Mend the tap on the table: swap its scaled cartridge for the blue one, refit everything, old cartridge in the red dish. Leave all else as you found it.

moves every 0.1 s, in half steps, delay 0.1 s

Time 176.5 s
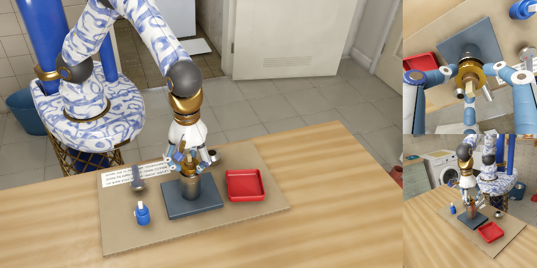C541 R489658400500600500421500561041t500473645i525515645m475514645e445572464

hold
hold
R498498500500452498500t500533481i459476469m541477469
R498498500500404498500t500531483i461477471m540478471
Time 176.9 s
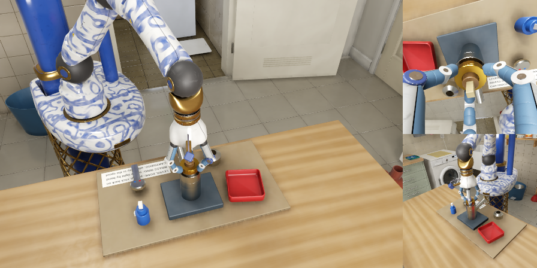C541 R489658400500600500411500546041t500473645i525515645m475514645e444572464

R498498500500388500500t500530484i462478473m539479473
R498498500498386500500t500529484i463478474m538480474
R498498500498386498500t500528485i463479475m537480475
R498498500500386498500t500528486i464479476
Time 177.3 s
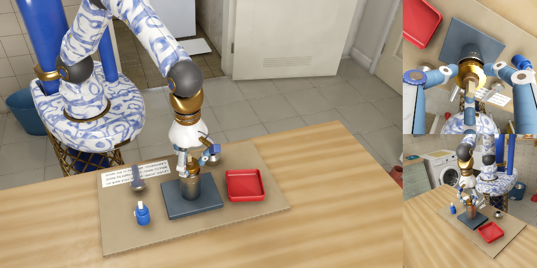C541 R489658400499600500405499469041t500473645i525515645m475514645e441571461

R500498500500386498500m536481476
R500498500500386498500t500527486
R500498498500386498500
R500498498500386498500i465479477m536481477
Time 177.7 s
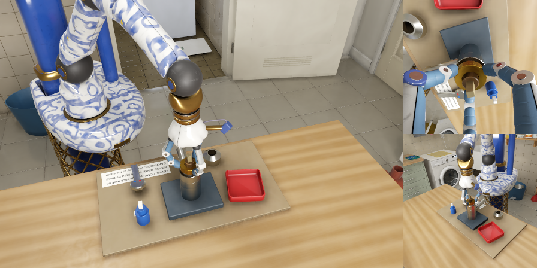C541 R488658401499600500462500408041t500472645i525515645m475514645e437570457

R500498500500386498500
R500498500500386498500
R500498500500386498500
R500498500500386498500
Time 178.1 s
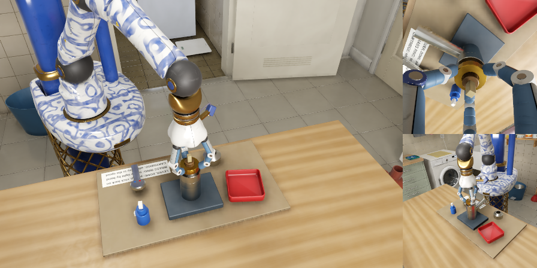C541 R488658400500600500546500411041t500472645i525515645m475514645e434569454

R500498500500384498500
R500498500500384498500
R500498500500386498500
R500498500500386500500
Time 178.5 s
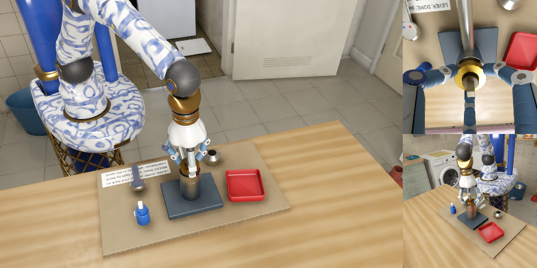C541 R488658400500600500598500478041t500472645i525515645m475514645e430570451

R500498502498386500500
R500498502500386498500
R500498502500386498500
R500498502500386498500
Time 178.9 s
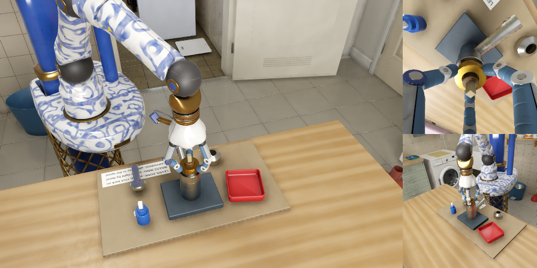C541 R488658400500600500580500560041t500472645i525515645m475514645e427570447

R498498502500386498500
R498498502500386498500
R498498502498386498500
R498496502498386498500
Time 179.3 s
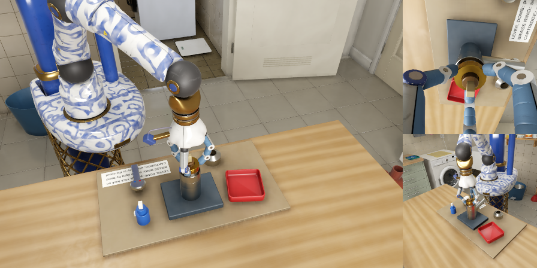C541 R489658400500600500506500600041t500472645i525515645m475514645e424571443

R498496502500386500500
R496498502500394500500
R496496502500434498500
R496496500500476498500t500527487i465481477m536483477
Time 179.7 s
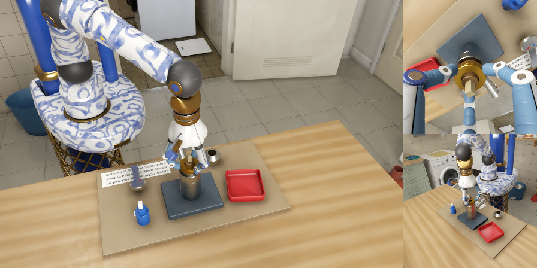C541 R489658400499600500429500571041t500472645i525514645m475514645e421573439

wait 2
Rt500521491i473484485m529486485
Rt500507497i490494496m511495496
Rt500499500i500501500m499500500
R498498500500510500500t500499500i501501500m499501500
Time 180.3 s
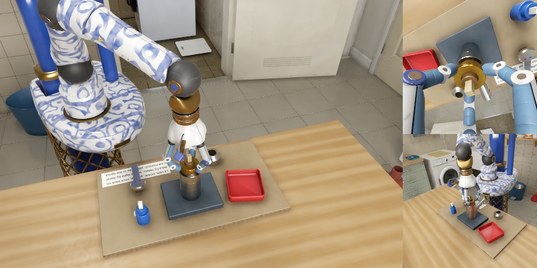C541 R489658400500600500422500562043t500470645i526515646m474514646e420573438

R498498500500550502500t500499500i501501500
R498498500502592502500t500499500i501501500m499501500
R500500502502610502500i502501500
R500500500500614502500t500500499m499500499
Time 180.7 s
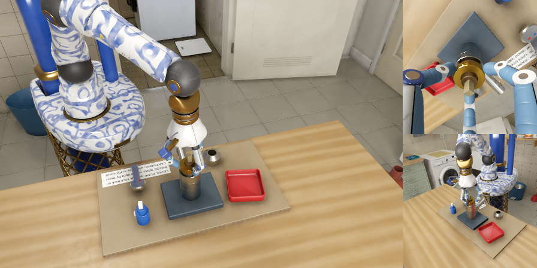C541 R488658400500600500459500591048t500468646i527516646m472516646e422572440

R500500500500614502500
R500500500500614502500
R500500500502612502500t500499500i501501500m499501500
R500500500502612502500t500499501m499501501
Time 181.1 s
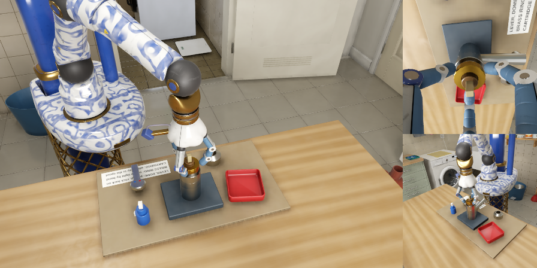C541 R488658400500600500543500590050t500468645i529516646m471516645e425571445

R500500500500614502500
R500498502500614502500t500498501i501501501m499501501
R502498502502614500500
R500500500502614500500i501500500
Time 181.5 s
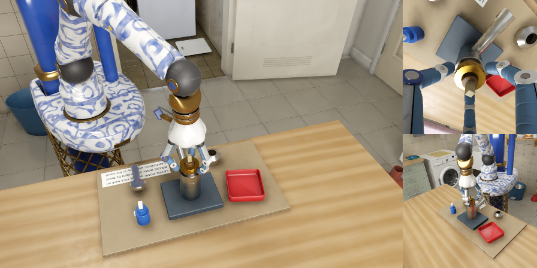C541 R488657401500600500596500526053t500466646i530518646m469517646e428570448

R500500498500614502500t500499500i501500500
R500500500500614502500
R500500500502612502500
R500500500502612500500
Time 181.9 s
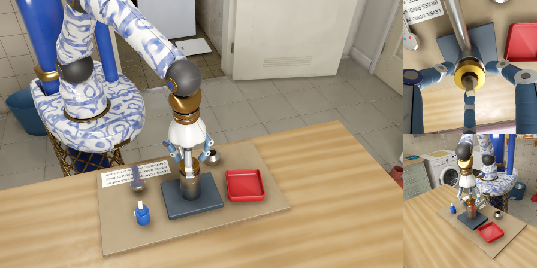C541 R488658401500600500582500443055t500465646i531518646m469517647e431569452

R500500500500614502500
R500500500500614502500
R500500500500614500500
R500500500500614500500
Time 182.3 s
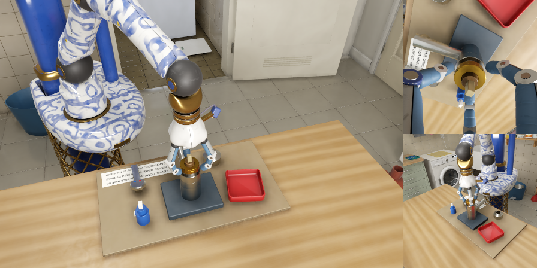C541 R488658400500600500510500401055t500465646i531518646m469517647e435570455

R500500500502614500500
R500500500502614502500
R500500500500614502500
R500500500500612500500
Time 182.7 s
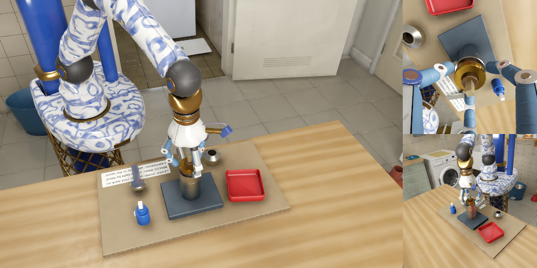C541 R488658400500600500431500428055t500465646i531518646m469517647e438570458

R500498500500612500500
R500498500502614502500
R500500500502614502500
R500502500500614500500
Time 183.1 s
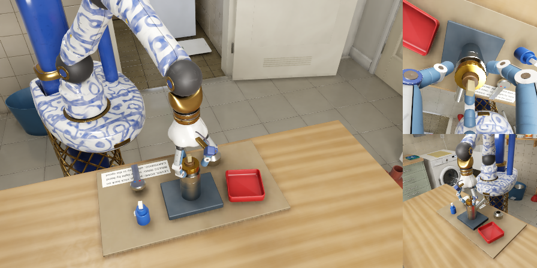C541 R488657400500600501400500506055t500465646i531518646m469517647e441571461

R500500500500614500500
R500498500500606502500
R500500500500564502500
R500500500500522500500
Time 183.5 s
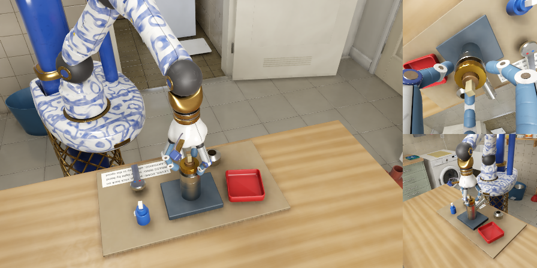C541 R489658400500600500434500575055t500465646i531518646m469517647e445572465

hold
hold
Rt500502500i498499500m503499500
Rt500507500i493496500m507496500
Rt500511500i490494500m510494500
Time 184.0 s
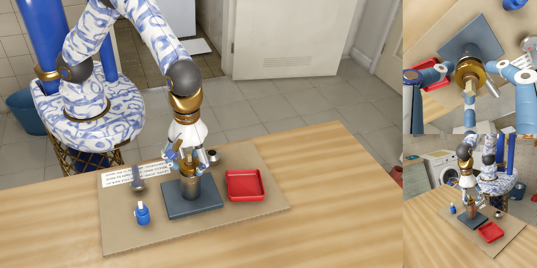C541 R489658400500600500437500578052t500466646i530517646m471517647e446572465

Rt500508501i493496500m506497500
Rt500505497i489494495m511494495
Rt500517492i474485486m525486486
Rt500528484i463479474m537479474
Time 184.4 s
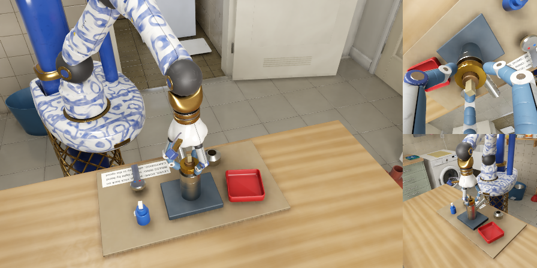C541 R488657400500600500437500578044t500471646i527515647m474515647e446572465

R500500500t500528485
R500500500500492500500
R500500500500452500500t500527486i464480477
R500500500500410500500
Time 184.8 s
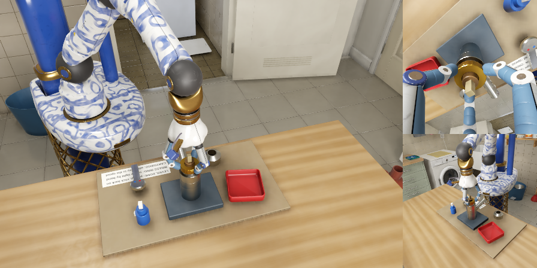C541 R488658400500600500432500573041t500472645i525515646m475514646e446572465

R500500500500390498500
R500500500500386498500
R500500500498386498500
R500500500498386498500
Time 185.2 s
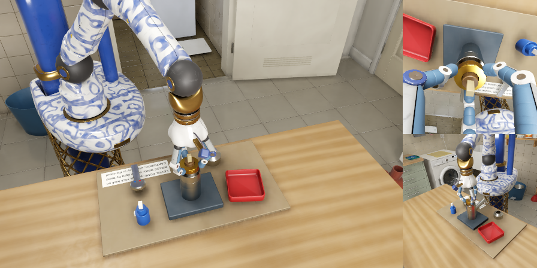C541 R488658400499600500400499499041t500472645i525515646m474513646e442571462

R500500500500386498500
R500500500500386498500
R500500500500386498500
R500500500500388500500
